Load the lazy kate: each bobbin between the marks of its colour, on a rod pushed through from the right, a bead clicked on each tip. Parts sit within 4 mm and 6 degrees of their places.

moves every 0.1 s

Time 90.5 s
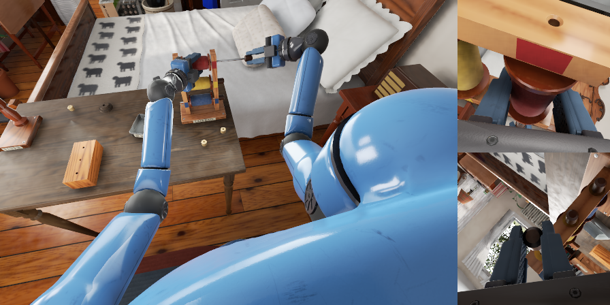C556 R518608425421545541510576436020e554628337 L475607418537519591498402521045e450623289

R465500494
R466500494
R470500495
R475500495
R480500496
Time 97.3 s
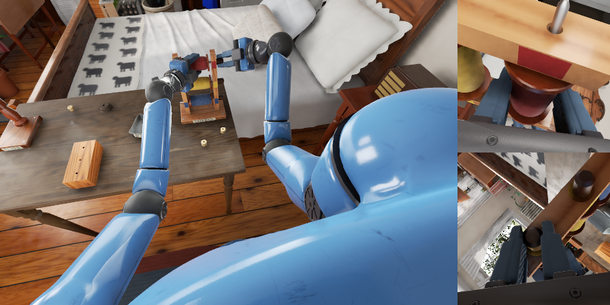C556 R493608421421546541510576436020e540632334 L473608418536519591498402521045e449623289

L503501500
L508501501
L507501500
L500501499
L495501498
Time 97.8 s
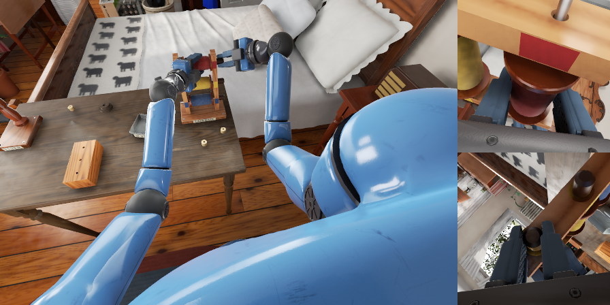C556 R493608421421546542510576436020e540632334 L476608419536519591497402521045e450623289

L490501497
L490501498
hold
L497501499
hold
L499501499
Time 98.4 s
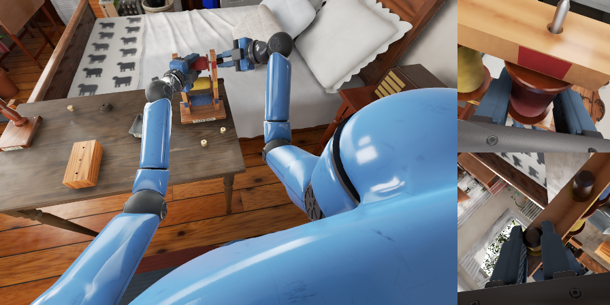C556 R493608421421546541510576436020e540632334 L474608418536519591498402521045e449623289

L503501500
L508501501
L506501500
L500501499
L495501498
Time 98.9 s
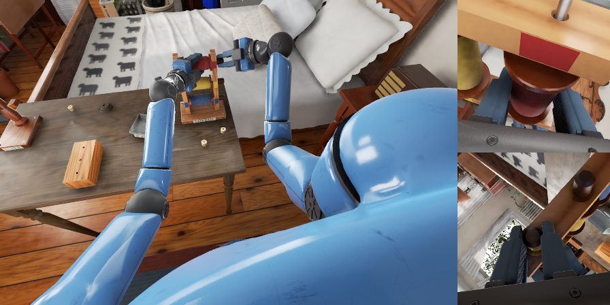C556 R493608421421546542510576436020e540632334 L476608419536519591497402521045e450623289

L490501497
L490501498
hold
L497501499
hold
L497501499500500500519
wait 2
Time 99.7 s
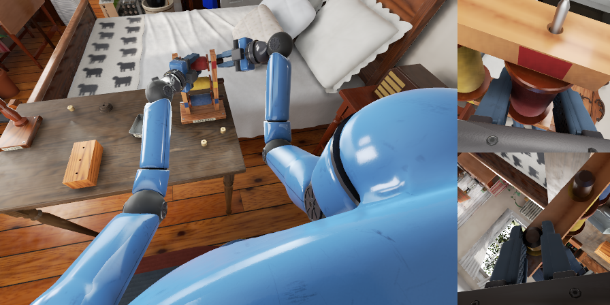C556 R493608421421546541510576436020e540632334 L473608418536519591498402521045e449623289

L498501499
hold
hold
R492500499500499501518
R496500499
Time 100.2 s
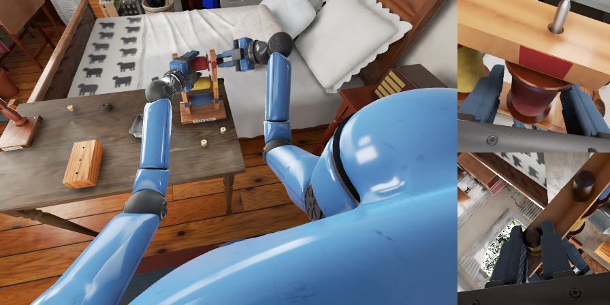C556 R493608421421546541510576436020e540632334 L474608418536519591498402521064e449623289

R499500500500500500500
R500500500
hold
R500501500
hold
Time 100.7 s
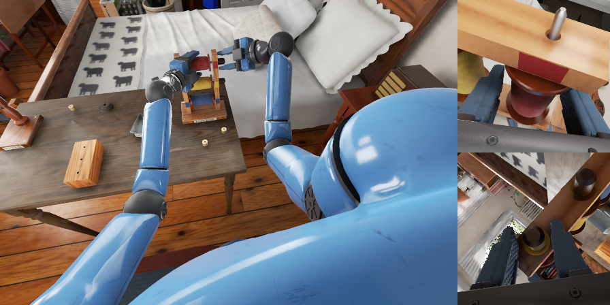C556 R494608421421546541510576436038e541631334 L474608418537519591498402521064e450623289

hold
hold
hold
hold
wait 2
L502501500
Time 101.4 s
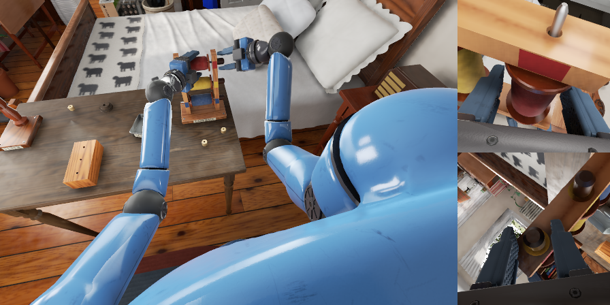C556 R494608421421546541510576436038e541632334 L474608418537519591498402521064e450623289

L503501500
hold
L500501500
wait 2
R500501500499500500462
hold
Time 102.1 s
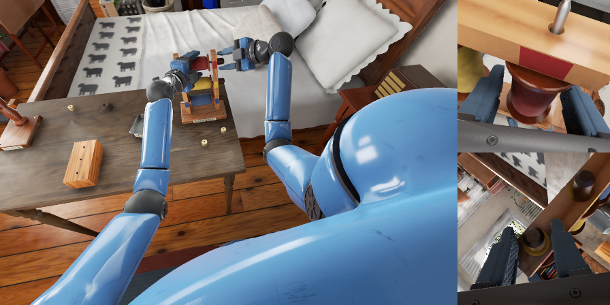C556 R494608421421546541510575435038e541631334 L474608419537519591498402521064e450623289

hold
hold
hold
hold
R497500499501500501500
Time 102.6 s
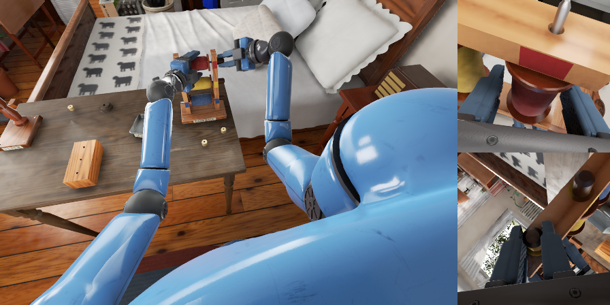C556 R494608421421546541510575435021e541631335 L474608419537519591498402521064e450623289

R493500498501499501500
R491500498 L500501500500500500460
R492500498501499501500 L499501500500500500460
L498501499500500500460
hold
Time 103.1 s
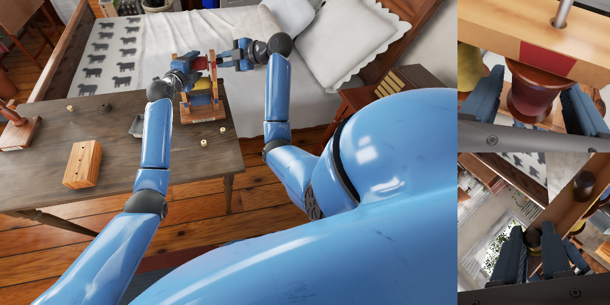C556 R493608421421545542510576436020e540632334 L474608419536519591498402521057e450623289

L498500499500500500460
L498502499500500500460
L498502499500500500490
L498502499500500500490
L498502499500500500490
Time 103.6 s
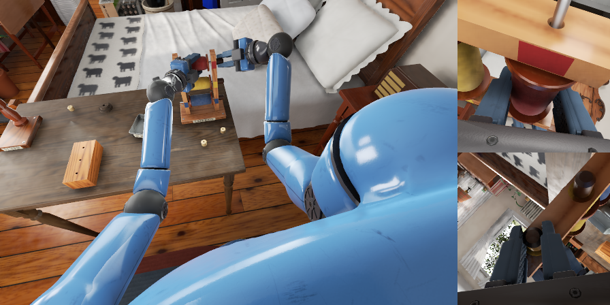C556 R493608421421545542510576436020e540632334 L474608419536518591498402521045e450623289

hold
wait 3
L499502500
L501501500
hold
hold
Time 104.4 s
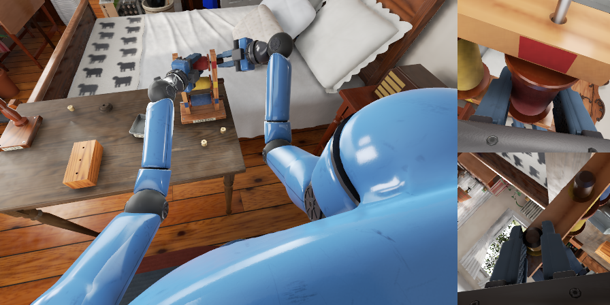C556 R493608421421545542510576436020e540632334 L475608419536518591498402521045e450623289

hold
L498501499500500500519
hold
hold
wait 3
R492500498500499500518
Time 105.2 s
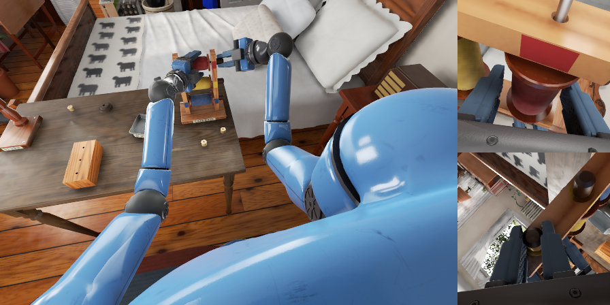C556 R493608421421545542510576436020e540632334 L475608419536519591498402521064e450623289

R496500499
R499500500500500501500
R500500500
hold
hold
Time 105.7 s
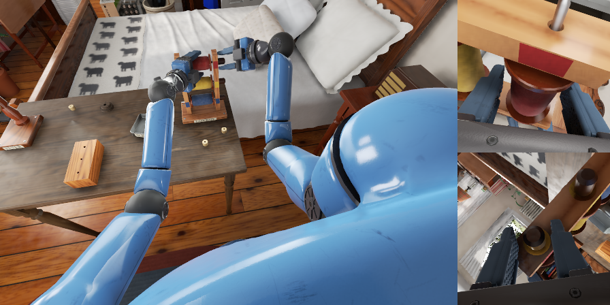C556 R494607421421545542510576436038e542632334 L476608419536518591498402521064e451623289

R501502500499500500500
hold
hold
hold
R503499499 L496500492
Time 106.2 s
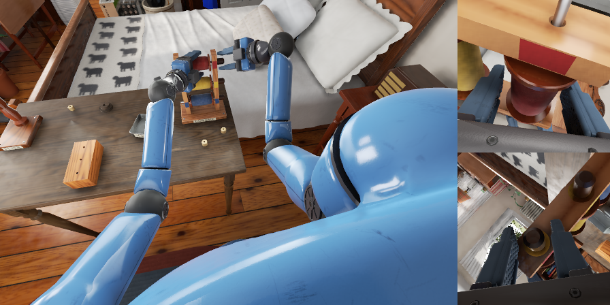C556 R494608421421546541510576435038e541631334 L476608419536518591498402521064e451623289

R506498498 L493498483
R509497497 L490496473
R512497496 L487494466500500499481
R513496496 L483495458497497495500
R513497497500500500462 L480498452492493489500
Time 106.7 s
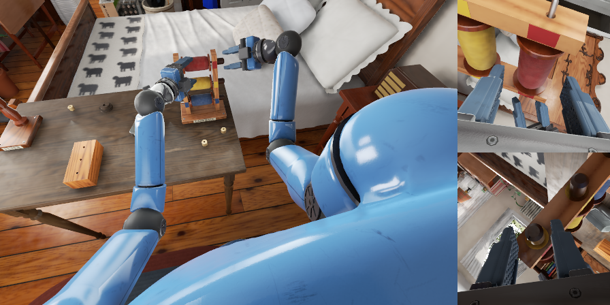C556 R499606420421546541510576435038e544631334 L469605403535519592494403523064e448633279

R514497497 L480505455485488480500
R515497496 L482512463479483472500
R518499496499501499500 L486517474477480468500
R519502497 L491521483477478467500
R517509498497500498500 L494523489478478468500
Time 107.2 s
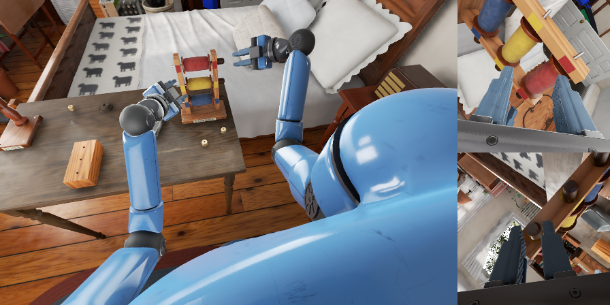C556 R509605418422547542510575435014e548631334 L460611385520540590439433543045e448640270

R514517499496501498500 L497523491478477468500
R509521500496501497500 L499523492478476468500
R504524501495501497500 L500523493478476469500
R501525502495502497500 L501524493478476470500
R499525503496502497500 L503523493479475470500
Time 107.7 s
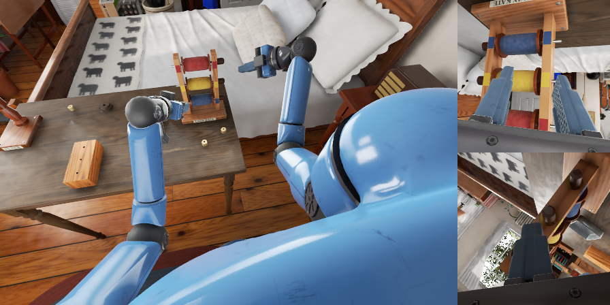C556 R513616418425554539512568428000e549633332 L460624380514565574402498520045e449637275

R498524503496501497500 L504523492479474470500
R497524502495501497500 L505521492478474471500
R497524501496501497500 L506521491478474471500
R497524502496501497500 L507521491478473472500
R497524502496502497500 L508520491477473472500
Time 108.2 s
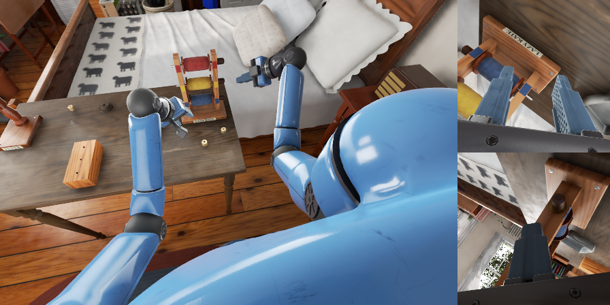C556 R512629419429561536514562423000e547635330 L463636376523583552420546461045e448633279

R497524502496502497500 L509518491477473473500
R496524502496501497500 L508517491477473473500
R495524502496501497500 L508517492477472473500
R494523502496501498500 L509516492477472474500
R493522502496502498500 L509515492476473474500
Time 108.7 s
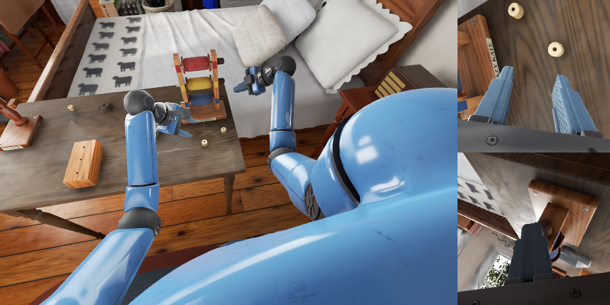C556 R509642421433567532515555418000e545636329 L467645371545584531481543412045e445632281

R490521503496502498500 L509514493476473474500
R488519503497501498500 L509513494476473475500
R490514502498501498500 L507510495480478480500
R492510501 L505507496486485486500
R496505501 L502504498493492493500
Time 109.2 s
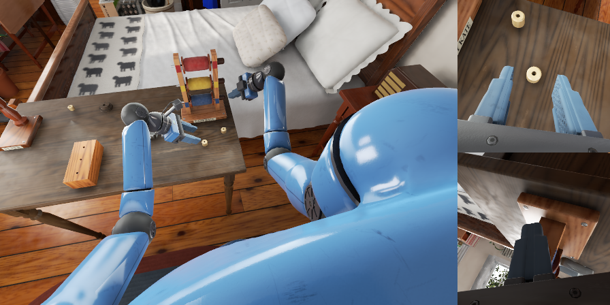C556 R504650422436571530515550415000e542636329 L472651368565572524532502405045e442634278

hold
hold
hold
L503508501
L507516501501500499500
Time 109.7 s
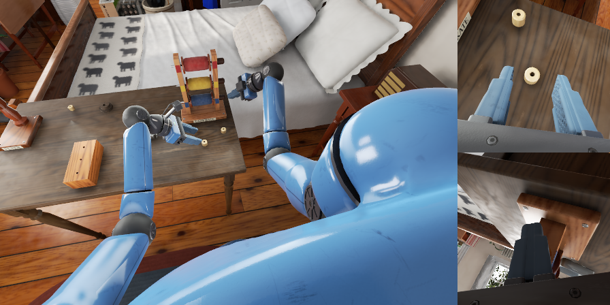C556 R503651422436571530515550415000e541636329 L473653368566571524534500406045e442634278

L508520502
L507521502
L506519502
L506517502
L505513502
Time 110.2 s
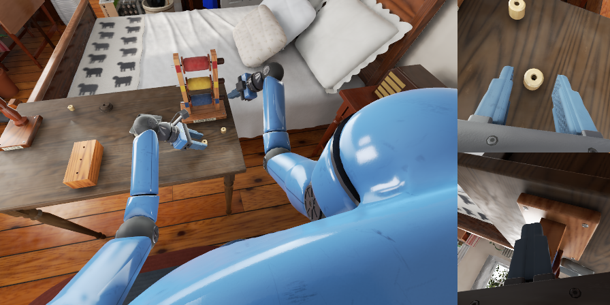C556 R503651422436571530515550415000e541636329 L476663369567570524534500406045e443635276

L503510501
hold
L500502500
L500501500500500500460
L500501500500500500460
L500500500500500500460
hold
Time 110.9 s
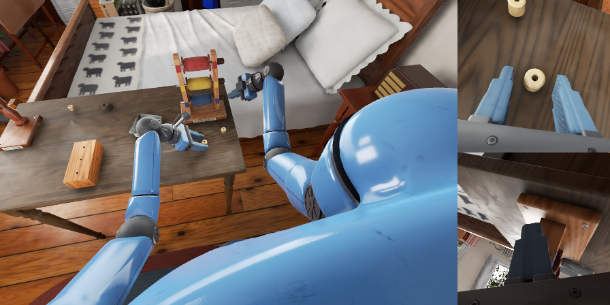C556 R503651422436571530515550415000e541636329 L477665370567570525534500406045e444636276

hold
L500501499500500500466
hold
hold
L500501500
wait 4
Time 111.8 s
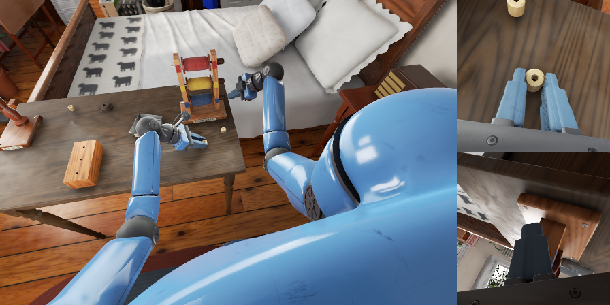C556 R503651422436571530515550415000e541636329 L477665369567570524534500406021e444636276

L500493500
L499484500500500501500
L496475502500502507500
L492471503500504513500
L486481505500505520500
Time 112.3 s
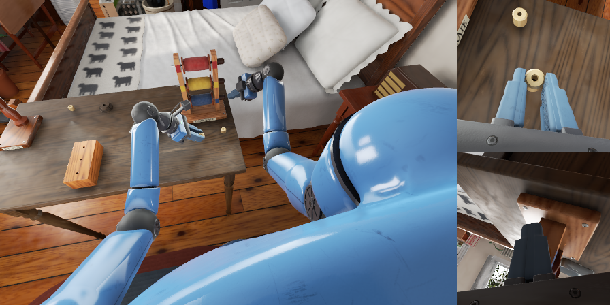C556 R503651422436571530515550415000e541636329 L474653371557579523530505405021e444632280

L482496507499506526500
L480503508499506529500
L478506507500506530500
L478507506500506529500
L478506504499506529500
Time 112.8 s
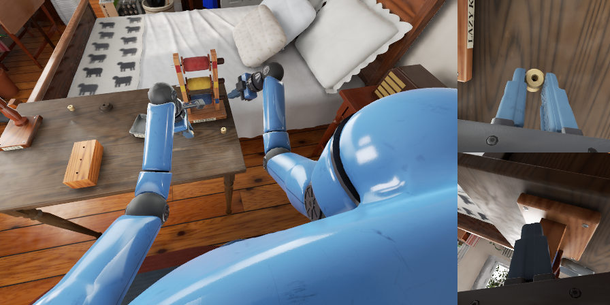C556 R503651422436571530515550415000e541636329 L462655374510598518512516402021e451624288

L478504503499507529500
L478502501498507529500
L477500498497506529500
L478498495496506529500
L479497493495506529500
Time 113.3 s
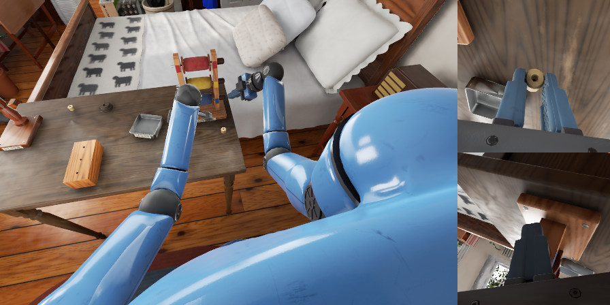C556 R503651422436571530515550415000e541636329 L450654374459590514491512401021e459622289

L480498491495506529500
L483508492495505525500
L486518494496504520500
L492521496497502511500
L498518498
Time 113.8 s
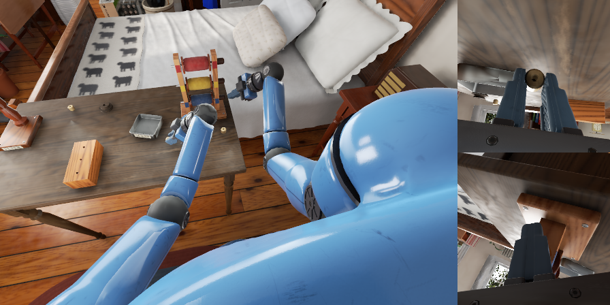C556 R503651422436571530515550415000e541636329 L443660371431571512482500402021e464625286

L500510500500500500500
hold
L500501500501500500500
hold
hold
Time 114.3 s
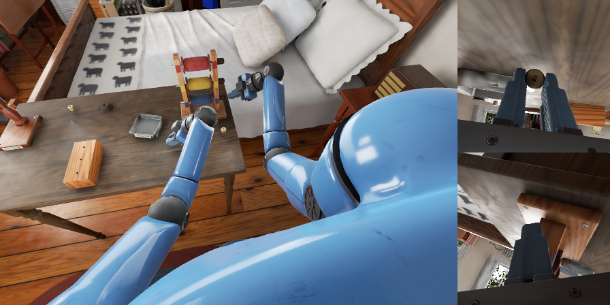C556 R503651422436571530515550415000e541636329 L443662371431571513482501402021e464625285

L501505500
L502509499499500499500
L502508499
L501505500500500499510
hold
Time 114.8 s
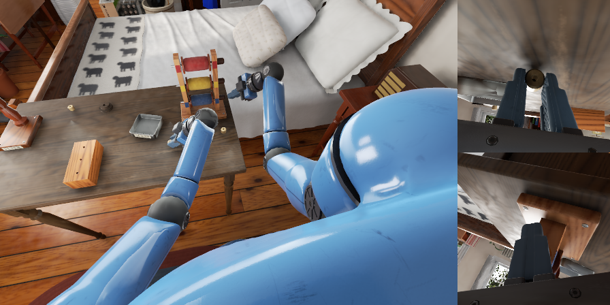C556 R503651422436571530515550415000e541636329 L444665370432572512482500402021e464625286

hold
hold
L500501500500500499500
L499501500499500493500
L498501500497500486500
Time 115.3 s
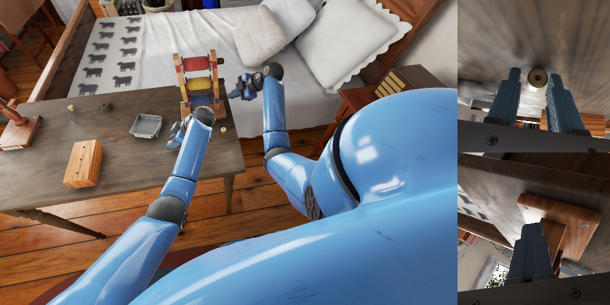C556 R503651422436571530515550415000e541636329 L443665370437577511482500402031e463625286

L497501500496500479500
L497501500496500473500
L497503501495500470500
L497503501495500469500
L498504500495500469500
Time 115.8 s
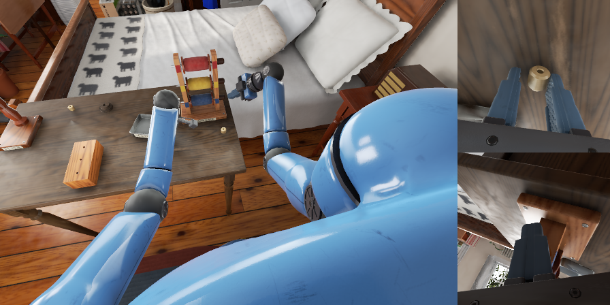C556 R503651422436571530515550415000e541636329 L442666371485599503482500402031e451622290

L499504500495500471500
L500503500496500477500
L500502499497500484469
L501502499499500491500
L501501500500500497500
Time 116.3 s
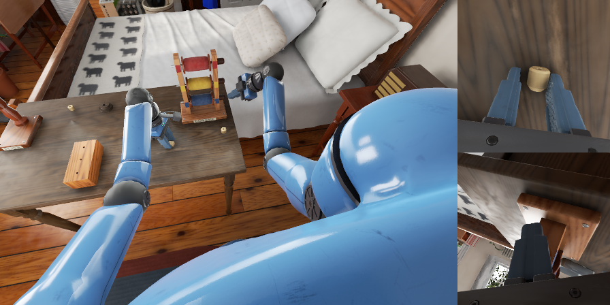C556 R503651422436571530515550415000e541636329 L442667371517598497482501402027e440618293

hold
hold
hold
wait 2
L500493500
L500484502501500500500
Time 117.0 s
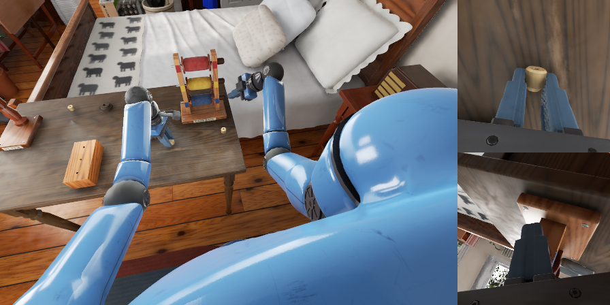C556 R503651422436571530515550415000e541636329 L442664371517598498482501402021e440617293

L499477515507498500500
L499474530514496500500
L497479539520494500500
L496487543526492500500
L495492542528491500500
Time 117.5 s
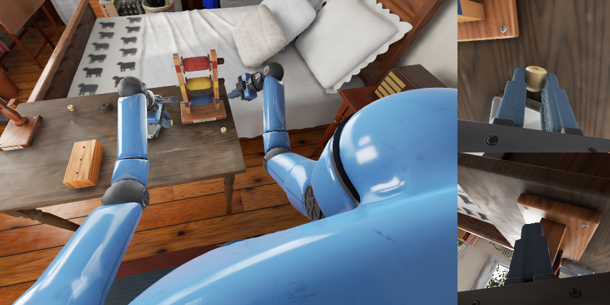C556 R503651422436571530515550415000e541636329 L440653389516593533493534406021e440617293

L495493539528491501500
L494492536529491501500
L494493533529491500500
L495497531527491499500
L499500527524492500500
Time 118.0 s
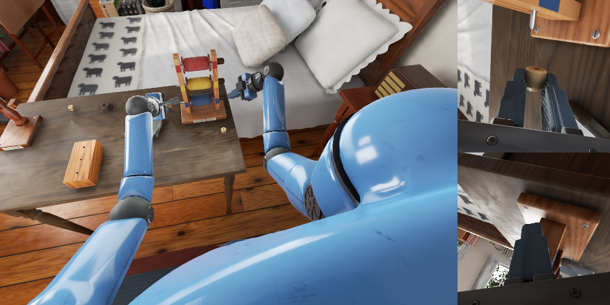C556 R503651422436571530515550415000e541636329 L438649408506565576507576435021e441626286

L508502517515495500500
L517503509507498500500
L517503504
L511502501
L506501501
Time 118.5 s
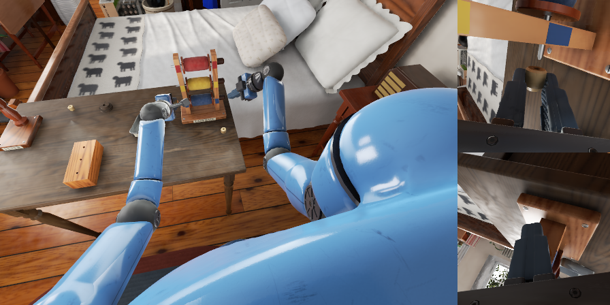C556 R503651422436571530515550415000e541636329 L444650412504556583508582444021e445628285

hold
hold
hold
R497501499 L501502499
R495501499 L503502499
R494501499 L505501499500499499500
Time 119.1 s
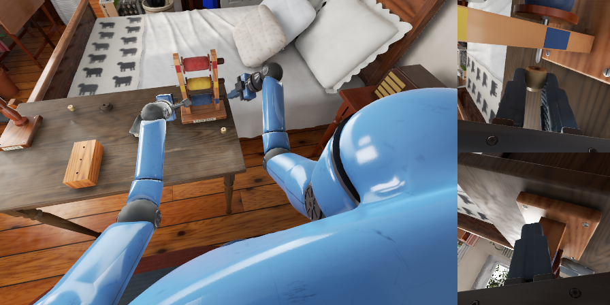C556 R502651422436571530515550415000e541636329 L445650412504556582509582443021e445628285

R494501499 L506501500
R495501499 L506501501500500500500
R497501499 L506500501
R497501499 L506500501
R496501499 L507501501
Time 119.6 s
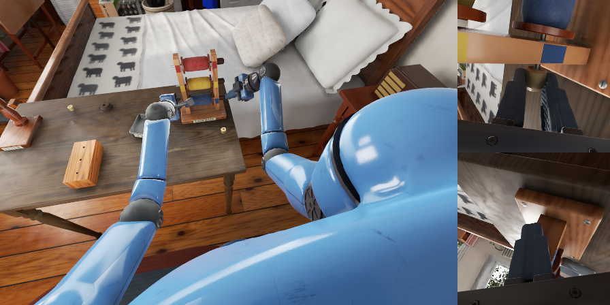C556 R500651422436571530515550415000e540636328 L448650413504557582509582443021e447628285

R494501499 L506501501
R491501498 L504501500
R489500497 L507500501
R487501497 L509500501
hold
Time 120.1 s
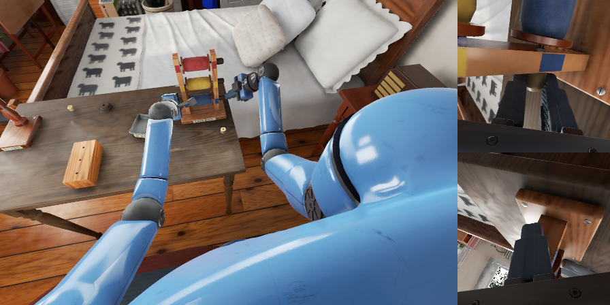C556 R500651422438571531514550414000e539637328 L449650413502557582509582443021e448627285

R487501497
hold
hold
R490501498 L505500500
R494501498 L503500500
R498501499 L501500500
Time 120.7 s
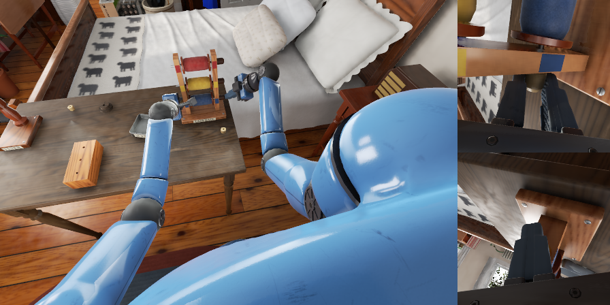C556 R500651422437571531514550415000e539636328 L450650413503557582509582443021e448627285

R501501500 L499500499
R504500500 L498500499
R507501501 L496501499
hold
R501500500
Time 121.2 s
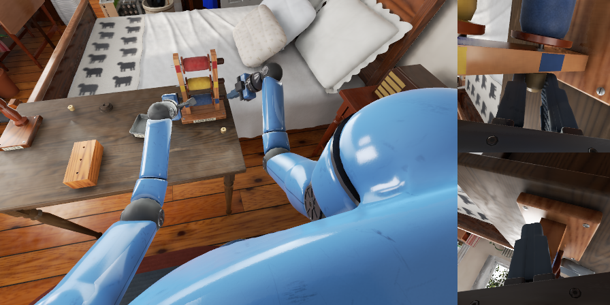C556 R502651422436571530515550415000e541636329 L450650413504556582509582443021e447627285

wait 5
R499501499
hold
hold
hold
L498501499
L499501499500500500515
hold
hold
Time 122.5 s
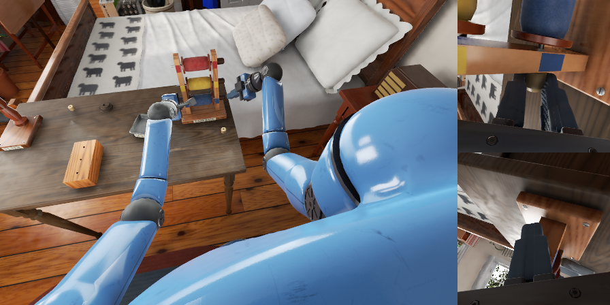C556 R502651422436571530515550415000e541636329 L450650413504556583509582444021e448627285

hold
L500501500
hold
L500501500
hold
hold
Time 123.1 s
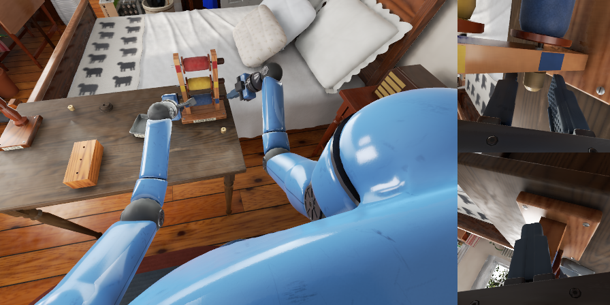C556 R502651422436571530515550415000e541636329 L450650413504556582509582443036e448627285

R506500501 L497497494
R512500502 L494493487500500500509
R514499502 L491489479
R515496502 L491486473499499498500
R513491502500499501500 L501487466495497490500
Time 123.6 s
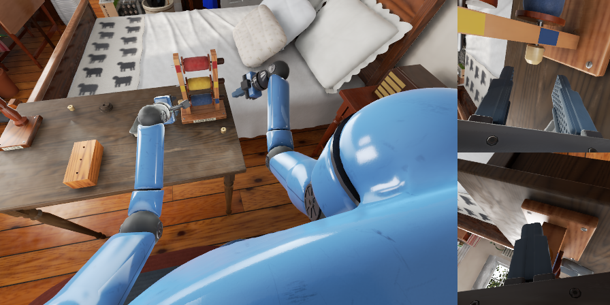C556 R509649423436571530515550415000e543635330 L446645402505558582513581442045e446633279

R510486502499498503500 L515491462492495482500
R505482501499498504500 L533500469488492476500
R502480500499498504500 L548509478485491472500
R500478501499498504500 L556513484483490470500
R498479500499498505500 L557513486483490470500
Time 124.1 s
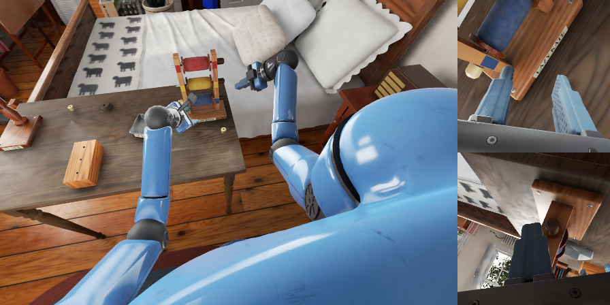C556 R510638424430566526514549414000e546631334 L469646388525570567556546431045e450637275

R493480499499497505500 L557512486483490471500
R488482498500497504500 L555511486484490472500
R483486497500498503500 L544508488486492477500
R482491497499498502500 L531506491490494484500
R488496498 L516502495495497492500
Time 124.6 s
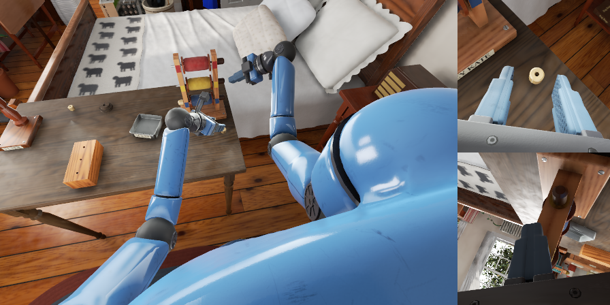C556 R503630423425562522515549414000e545629337 L492651382545571555577501436045e455636275

R495499499500500501500 L505502498
hold
R501501500 L500501500500500500500
hold
hold
hold
